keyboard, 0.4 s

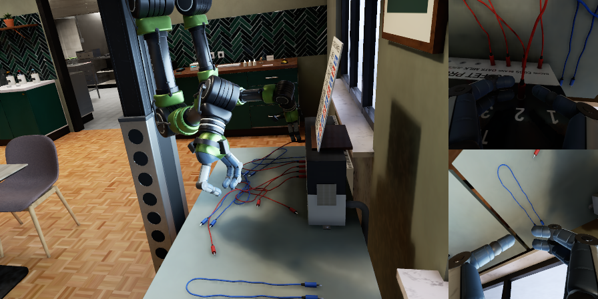R -44 382 701, 13 99 -9, 64 -2 77, 24, tips 0 -21 129, 12 20 130, -12 20 131. L 260 512 1342, 17 98 -8, 25 3 97, 25, tips 0 22 129, 12 -20 131, -12 -20 131. Base. Camera 679, -4 36 93, 99 11 0

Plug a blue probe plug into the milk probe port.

L> r32 w71 q2 j1
